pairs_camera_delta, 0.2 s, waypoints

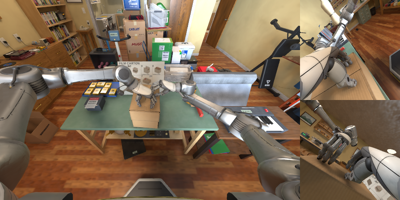R 21 -43 666, -76 43 48, -64 -55 -53, 13, tips 16 35 135, 25 64 135, 6 64 135, -11 64 131. L -26 34 606, 0 70 72, -100 -3 2, 51, tips 13 -16 134, 25 -84 135, 7 -83 135, -12 -84 131. Base. Head 0 46. Camera 1468, 0 -70 -72

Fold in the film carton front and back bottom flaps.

R: position x=+8 y=-7 z=-5 rotation rx=+0.0 ry=+0.1 rz=+0.0 grip=+8 thumb thumb_x=-1 thumb_y=-8 thumb_z=+1 index index_x=+0 index_y=+1 index_z=+0 middle middle_x=+0 middle_y=+0 middle_z=+0 ring ring_x=+0 ring_y=+0 ring_z=+0 | L: position x=+0 y=+3 z=+4 rotation rx=-0.1 ry=+0.3 rz=-0.1 grip=+5 thumb thumb_x=-1 thumb_y=+5 thumb_z=+0 index index_x=+0 index_y=+0 index_z=+0 middle middle_x=-1 middle_y=-1 middle_z=+1 | base forward=+0 left=+0 turn_left=+0.0
